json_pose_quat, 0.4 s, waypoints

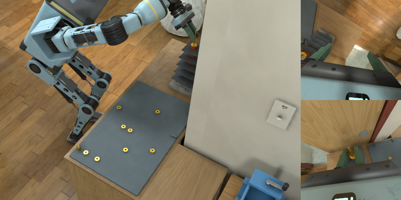R 693 -63 1084, 70 -22 -68, -30 -95 0, 20. L 567 162 1130, 0 0 -100, 0 100 0, 110. Base. Camera 854 -1401 2143, -17 64 -75, 96 29 2
{"right": {"position": [0.693, -0.063, 1.084], "rotation": [0.061, 0.907, -0.140, 0.394], "gripper": 0.020}, "left": {"position": [0.567, 0.162, 1.130], "rotation": [0.000, -0.001, -1.000, 0.000], "gripper": 0.110}, "base": [0.000, 0.000, 0.000]}

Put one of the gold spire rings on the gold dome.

{"right": {"position": [0.693, -0.063, 1.052], "rotation": [0.066, 0.905, -0.144, 0.394], "gripper": 0.012}, "left": {"position": [0.566, 0.162, 1.130], "rotation": [0.000, 0.000, -1.000, 0.000]}}
